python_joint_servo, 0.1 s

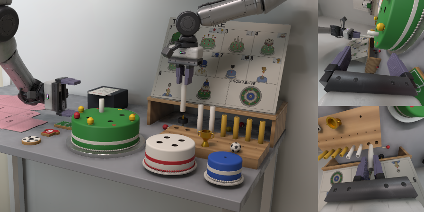R joints -35 50 -56 129 -8 -71 113, -2 -223 196, 0 0 -100, 67 74 0, 16. L joints 1 17 -42 53 101 -98 -46, 149 96 110, -64 -77 0, 0 0 -100, 94. Torso joints 648. Base. Camera -1219 235 465, 92 -29 -26, -29 -96 4
right.servo_j([-0.614, 0.879, -0.971, 2.254, -0.132, -1.236, 1.977])
right.gripper.move(0.016)
left.servo_j([0.024, 0.289, -0.728, 0.931, 1.767, -1.705, -0.797])
left.gripper.move(0.094)
torso.move(0.648)
base.move(0.000, 0.000, 0.000)

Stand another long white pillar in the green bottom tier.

right.servo_j([-0.619, 0.781, -1.029, 2.351, -0.208, -1.412, 1.956])
right.gripper.move(0.011)
left.servo_j([0.024, 0.291, -0.728, 0.932, 1.767, -1.705, -0.797])
